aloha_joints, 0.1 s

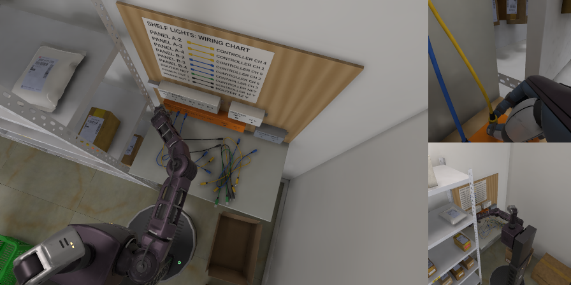R joints 91 4 -114 58 84 -34 -52, 667 56 948, 70 -26 -66, -5 91 -41, 1, tips 12 30 105, 15 48 106, 5 38 53, -9 36 47, -18 35 43. Torso joints 694. Base. Camera 250 -314 1977, 31 10 -94, 31 -95 1
[1.583, 0.070, -1.993, 1.007, 1.460, -0.598, -0.912, 0.01, 0.012, 0.030, 0.105, 0.015, 0.048, 0.106, 0.005, 0.038, 0.053, -0.009, 0.036, 0.047, -0.018, 0.035, 0.043, 0.694, 0.000, 0.000, 0.000]

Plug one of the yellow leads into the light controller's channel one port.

[1.568, 0.060, -1.975, 0.966, 1.492, -0.602, -0.973, 0.00, 0.014, 0.053, 0.095, 0.018, 0.026, 0.095, 0.005, 0.038, 0.053, -0.009, 0.036, 0.047, -0.018, 0.035, 0.043, 0.694, 0.000, 0.000, 0.000]
